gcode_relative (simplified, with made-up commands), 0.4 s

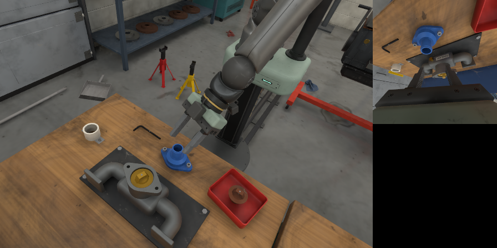R 628 47 130, 58 -23 -78, 37 93 0, 54. Base. Camera 944 229 583, -60 -33 -73, -58 81 11

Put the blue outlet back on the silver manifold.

G91 G1 X-42.0 Y0.1 Z-26.9 A0.2 B-0.2 C-2.2 S53.9
